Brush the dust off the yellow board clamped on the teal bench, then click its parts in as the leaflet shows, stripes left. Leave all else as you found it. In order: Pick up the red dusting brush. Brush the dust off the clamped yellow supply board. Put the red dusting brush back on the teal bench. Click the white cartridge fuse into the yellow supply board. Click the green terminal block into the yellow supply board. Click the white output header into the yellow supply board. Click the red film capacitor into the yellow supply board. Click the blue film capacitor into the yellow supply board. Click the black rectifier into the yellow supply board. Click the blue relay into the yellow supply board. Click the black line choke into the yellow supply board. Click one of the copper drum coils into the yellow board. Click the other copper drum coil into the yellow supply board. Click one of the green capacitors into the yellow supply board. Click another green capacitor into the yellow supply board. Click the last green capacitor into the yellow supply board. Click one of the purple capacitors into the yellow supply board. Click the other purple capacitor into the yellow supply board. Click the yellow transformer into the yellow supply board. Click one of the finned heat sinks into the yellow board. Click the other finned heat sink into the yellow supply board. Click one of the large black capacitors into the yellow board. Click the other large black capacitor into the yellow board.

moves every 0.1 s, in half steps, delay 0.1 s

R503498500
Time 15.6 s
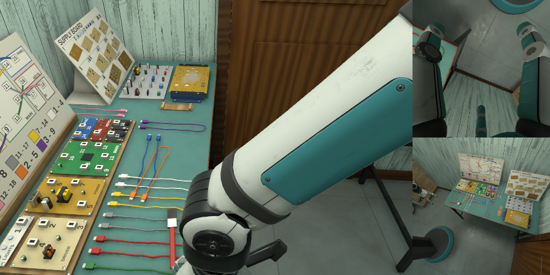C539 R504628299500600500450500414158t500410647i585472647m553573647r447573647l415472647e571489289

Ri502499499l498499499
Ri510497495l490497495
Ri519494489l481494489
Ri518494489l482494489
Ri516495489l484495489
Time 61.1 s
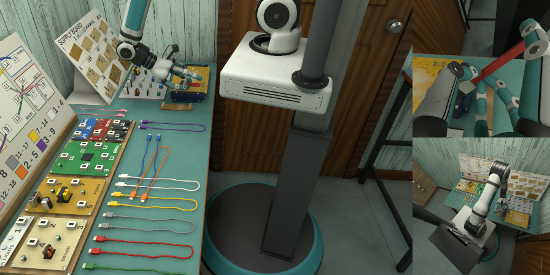C539 R483644515580560508454569444009t500486645i589471645m508509645r493510645l411471645e479517498

R530510620t503531475
R531510621t503531475
R530510620t503531475
R529508618t503531475
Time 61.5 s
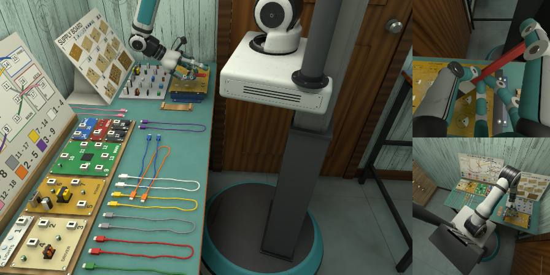C539 R489647541580560508453569444009t500486645i589471645m508509645r493510646l411471645e484521513

R529508613t503531475
R524514590t503531475
R516522558t503531475
R508528525t503531475
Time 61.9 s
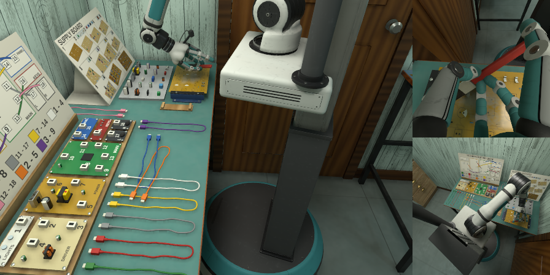C539 R494650563580560508453569444009t500486645i589471645m508509645r493509646l411471645e488527524

R503534501t503531475
R502528492t503531475
Rt503531475
Rt503531475
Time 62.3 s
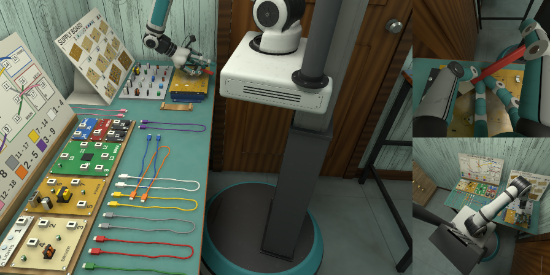C539 R495656564580560509454569444009t500486645i589471645m506510645r491508646l411471645e487532525

Rt503531475r500481490
R502500499t503531475
R501500497t503531475r500482490
R500500493t502531475m494472480
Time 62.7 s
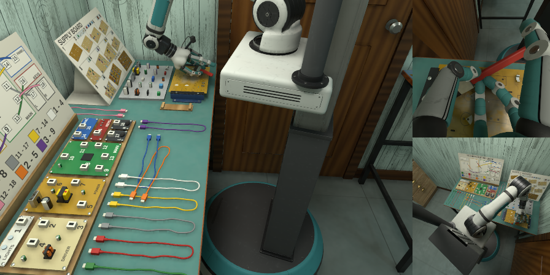C539 R495656564579560509454569444009t500486645i589471645m505510645r491508646l411471645e487531525

R501500490t502531475
R501498490500500500500t502531475m495471480r501482491
R503498489t502531475
R503498489t502531475r502483491
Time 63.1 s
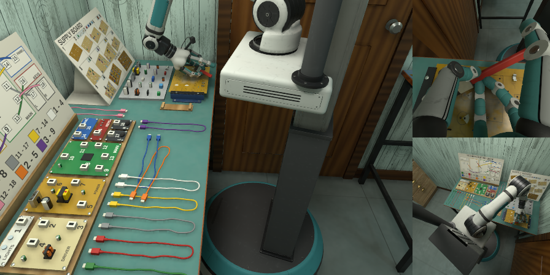C539 R495656562579560509454569445009t500486645i589471645m505510645r490508646l411471645e486531524

R501500490t502531475m496471480
R500500488t502531475m496471479
R500498488t502531475
R501498490t502531475r503483491
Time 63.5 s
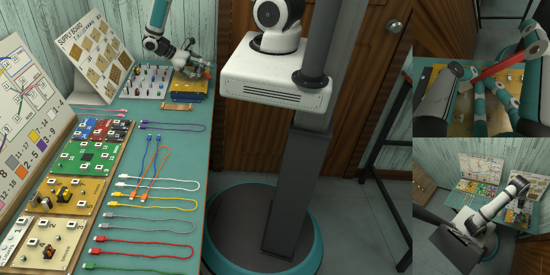C539 R494656559579560509454569445009t500486645i589471645m505510645r490508646l411471645e486530523

R503500489t502531475m497471479
R503500489t501531475
R501498490t501531475m497470479r503484491
R501498490
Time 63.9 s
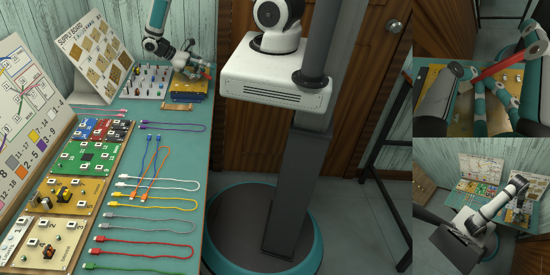C539 R494656557579560509454569445009t500486645i589471645m505510645r491508646l411471645e485530522

R501498490
R501498490
R501498490
R501500490
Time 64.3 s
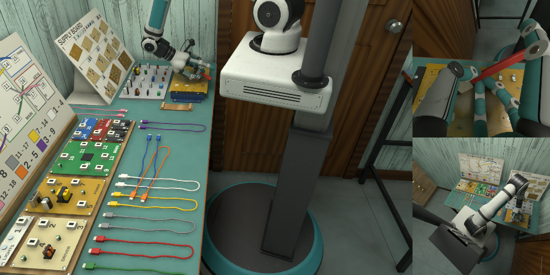C539 R494656555579560509454569445009t500486645i589471645m505510645r491508646l411471645e485529521

R503500489
R502500487
R500498488t501531475m498469479r504485491
R501498490
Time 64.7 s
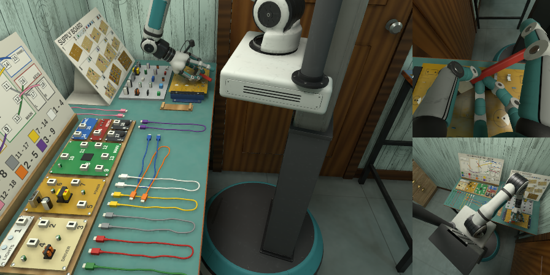C539 R494656553579560509454569445009t500486645i589471645m505510645r491508646l411471645e484529520

R501500490
R501500490
R501500490
R503498489
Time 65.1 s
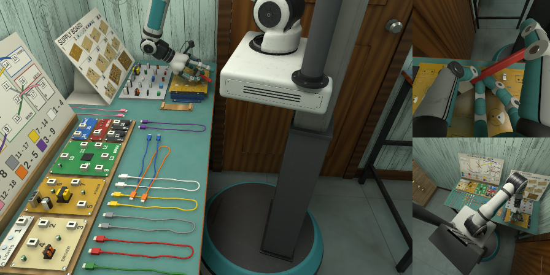C539 R494656551579560509454569445009t500486645i589471645m505510645r491508645l411471645e484528519

R503498489
R501500490m498469479r505485491
R501500490
R501498490
